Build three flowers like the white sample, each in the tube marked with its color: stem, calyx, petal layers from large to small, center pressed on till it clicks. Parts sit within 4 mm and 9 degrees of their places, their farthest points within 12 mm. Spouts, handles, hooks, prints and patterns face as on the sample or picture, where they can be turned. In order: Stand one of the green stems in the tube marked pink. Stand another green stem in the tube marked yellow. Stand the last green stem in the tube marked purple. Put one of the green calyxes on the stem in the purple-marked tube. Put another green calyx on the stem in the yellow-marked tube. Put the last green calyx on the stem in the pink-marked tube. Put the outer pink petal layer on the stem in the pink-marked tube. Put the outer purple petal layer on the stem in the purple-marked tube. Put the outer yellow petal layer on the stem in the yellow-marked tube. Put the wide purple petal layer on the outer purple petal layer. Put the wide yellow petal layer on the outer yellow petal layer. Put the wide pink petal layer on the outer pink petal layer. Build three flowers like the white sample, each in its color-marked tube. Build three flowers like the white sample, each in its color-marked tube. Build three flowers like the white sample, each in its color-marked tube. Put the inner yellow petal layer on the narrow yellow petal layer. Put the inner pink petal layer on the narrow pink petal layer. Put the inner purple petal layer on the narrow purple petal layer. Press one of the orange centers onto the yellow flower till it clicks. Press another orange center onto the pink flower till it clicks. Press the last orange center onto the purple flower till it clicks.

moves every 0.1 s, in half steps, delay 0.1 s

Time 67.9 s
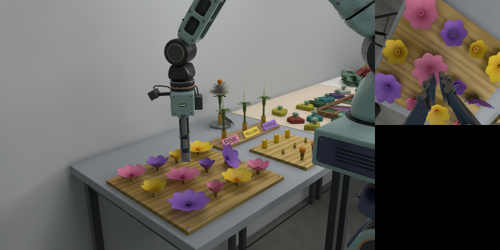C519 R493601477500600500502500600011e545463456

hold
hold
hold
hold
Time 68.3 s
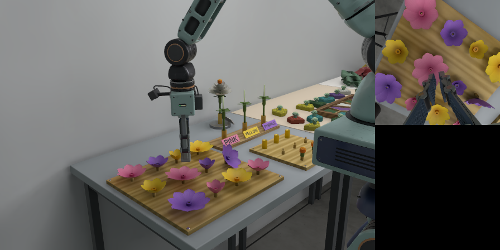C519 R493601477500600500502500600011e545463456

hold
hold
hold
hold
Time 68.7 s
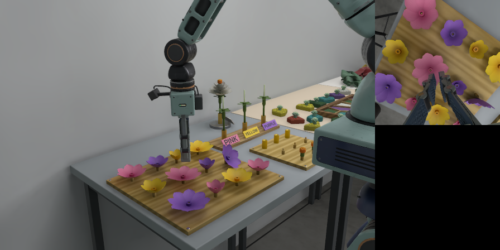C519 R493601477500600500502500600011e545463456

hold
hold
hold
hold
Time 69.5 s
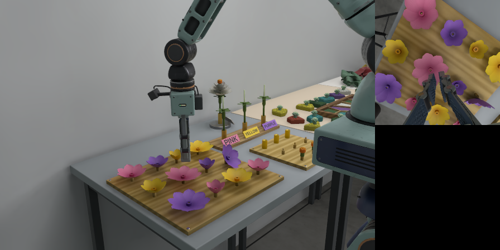C519 R493601477500600500502500600011e545463456

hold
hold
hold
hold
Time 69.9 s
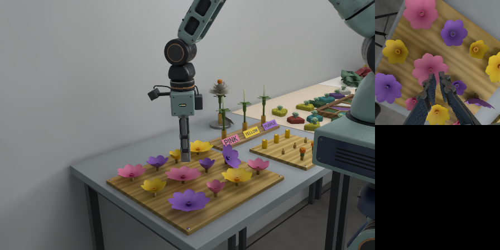C519 R493601477500600500502500600011e545463456

R498504498500488500540
R497506494500476500540
R497506494500470500540
R497506496500466500540
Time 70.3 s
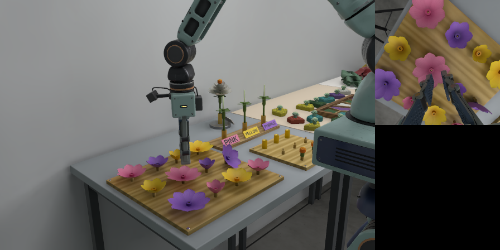C519 R492601476500600500490500600028e545464457

R497506496500466500540
R497506494500466500540
R497506494500468500540
R497506494498468500535
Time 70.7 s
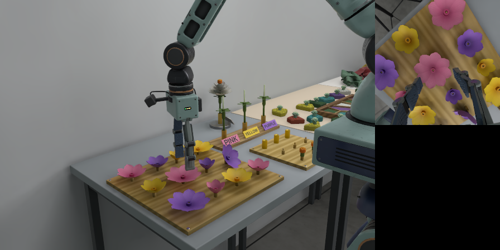C519 R491603475500600500462500593092e545465459

R497508496500466500500
R497508494500468500500
R495508493500474500500
R495508493500482500500
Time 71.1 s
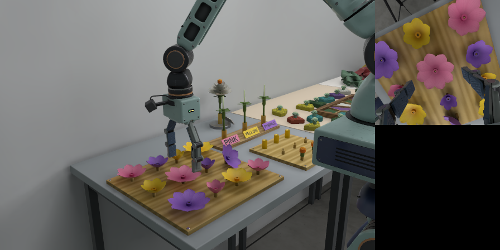C519 R491604474500600500443500582112e545466461

R497506494
R500502498500498500500
R500500500
hold
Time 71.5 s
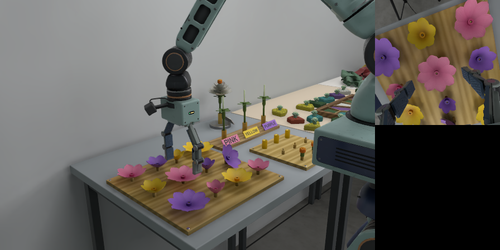C519 R490605473500600500438500579112e544467462

hold
hold
hold
hold
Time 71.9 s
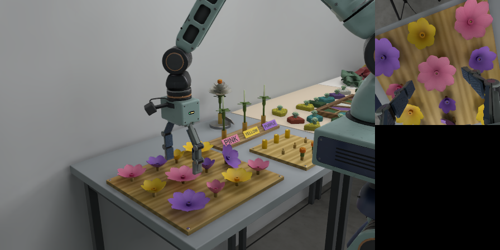C519 R490605473500600500438500579112e544467462

hold
hold
R500508498500498500500
R499518496
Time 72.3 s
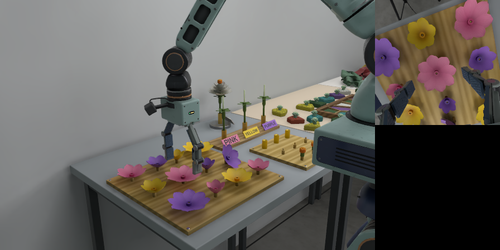C519 R490605473500600500438500579112e544467462

R499524496
R500526498
R500522500
R500516500
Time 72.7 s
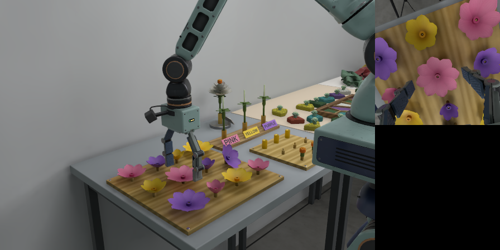C519 R490611473500600500438500578112e541469462

hold
hold
hold
R500498500500500500483
R500494500
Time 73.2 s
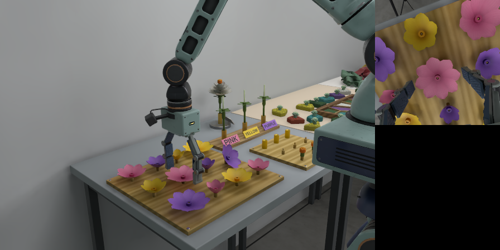C519 R490612473500600500438500578112e540470462

R500492500
R500494500
R500496500
R500494500500500500492
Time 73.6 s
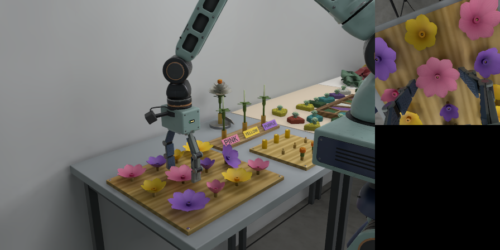C519 R490611473500600500438500578101e541470462

R500484500
R500476500
R500484500
hold
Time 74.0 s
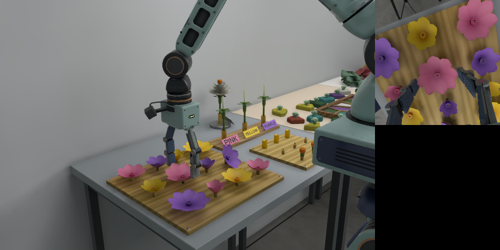C519 R490607473500600500438500578093e543467462

hold
R503496504
R505488507
R508482517
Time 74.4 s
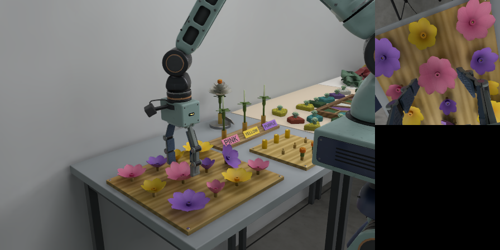C519 R490605473500600500438500578093e544466462

R512478527
R517472536498498500500
R522470541
R523468547
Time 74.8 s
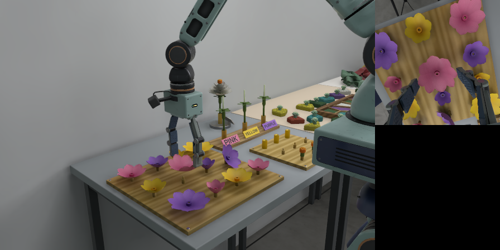C519 R493601478500600500437500578093e548464464

R523468549
R523470549500498498500
R523472549
R523470549
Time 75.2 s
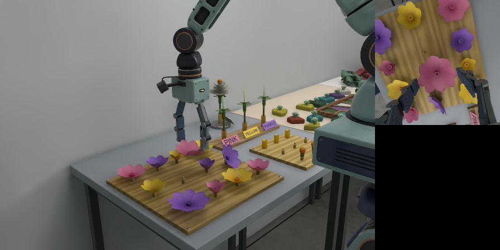C519 R498594489500600500437500577093e555460468

R525470549
R525470551502498500500
R523472551
R523472549500498500500
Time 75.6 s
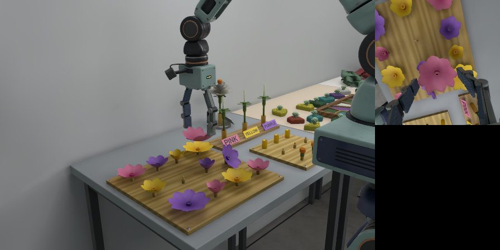C519 R503587500500600500436500577093e561458471

R525472549
R525472551
R525472551
R523472551
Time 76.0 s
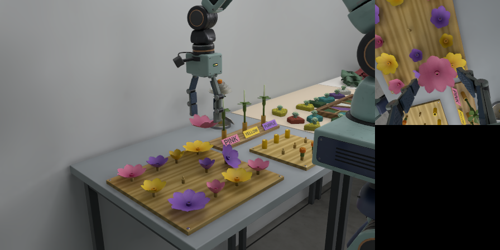C519 R509581511500600500435500576093e566456474

R523472551500498500500
R525472551
R525474549
R525474549
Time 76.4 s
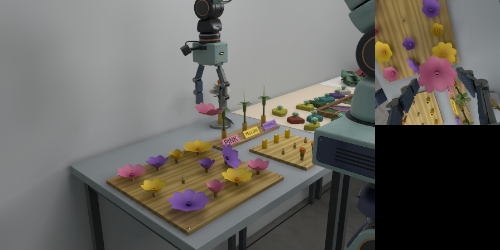C519 R515574524500600500434500575093e572456477

R523476547
R520478544500498498500e503502508
R515482534
R509488525
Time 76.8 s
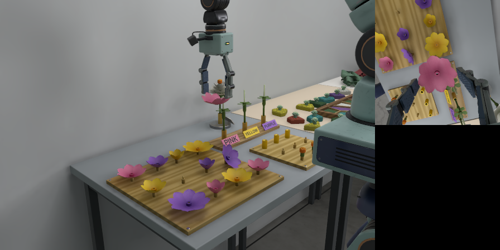C519 R520569534500600499433501575093e573456480

R508494515
R505496507
R500498502
hold
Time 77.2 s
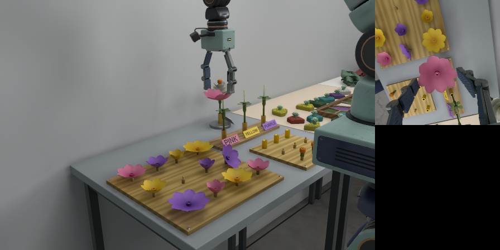C519 R521567537500600499433501575093e573457480

hold
R503500510
R507500521
R511502533
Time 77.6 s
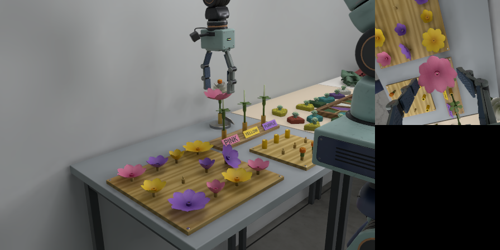C519 R521567538500600500434501575093e573457481

R511502539
R512502541
R513500539
R510502529
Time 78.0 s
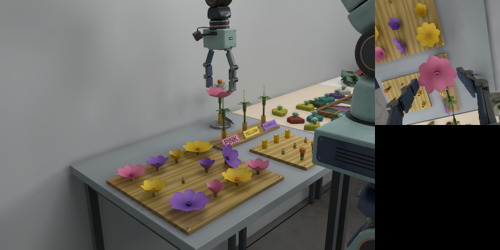C519 R523567546500600499434501575093e574460485

R504502518502500502500
R501508508
R500512502
R500518500500500500503
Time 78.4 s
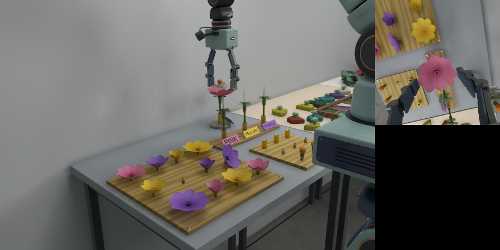C519 R525569550500600500434500575093e574461488

R500520500
R502528500
R502534498
R502538498
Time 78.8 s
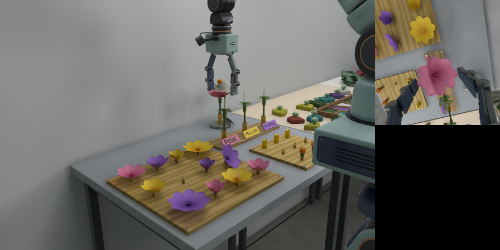C519 R525574550500600500434500575096e573463489

R502536498
R502528500
R502518500
hold
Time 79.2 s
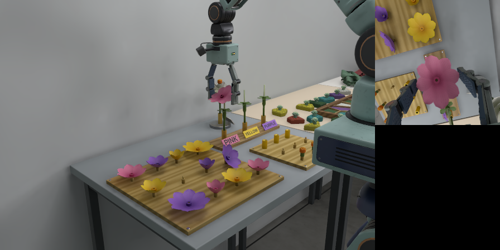C519 R525581550500600500434500575096e572465491

hold
hold
hold
R500496500
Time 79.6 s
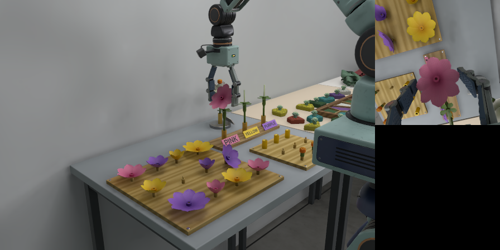C519 R526581550500600500434500575096e572465491

R500492500
R500488500
R500486500
R500484502
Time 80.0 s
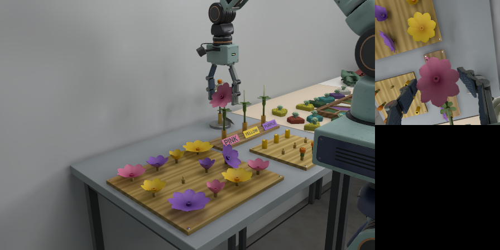C519 R526579550500600500434500575096e572464490

R500482502
R502482500
R502480500
R500480500
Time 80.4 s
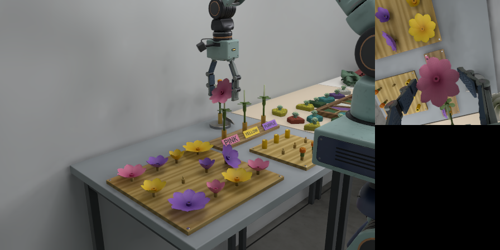C519 R526576550500600500434500575096e573463490

R500480500
R500480500
R500478502
R500484500
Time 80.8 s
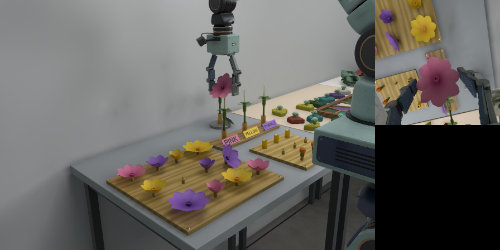C519 R526571550500600500433500575096e574461488

R500490500
hold
hold
R500500500
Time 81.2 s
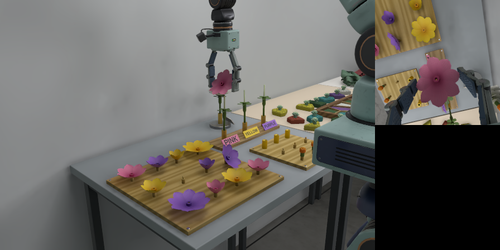C519 R526569550500600500434500575096e574461487

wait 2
R500500500500504500500
R500500500501508504500
R500500500503516508500
R502500500505524509500
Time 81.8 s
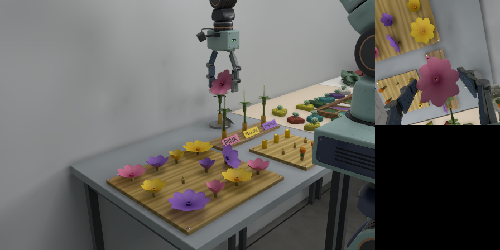C519 R526569550498600501437498578096e575461487

R502500498506530511500
R500500498506534513500
R502500500508534515500
R502500500508534515500
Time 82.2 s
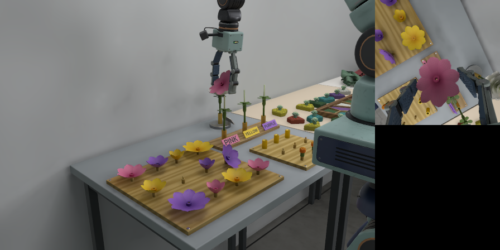C519 R526569550489599507457490590096e577457484

R500500500506534515500
R500502498506532513500
R502502498506532513500
R502502498506532515500
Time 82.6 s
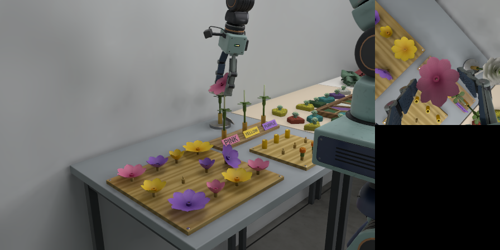C519 R526569550481597515483481597096e580453479

R500502500506534515500
R500502500506534513500
R500500498506532513500
R500502498506534513500
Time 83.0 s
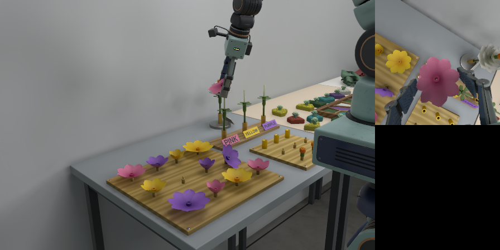C519 R526570550475593527514476596096e581450473

R500502500508534513500
R500502498508532513500
R502502498506532515500
R502502500506534515500
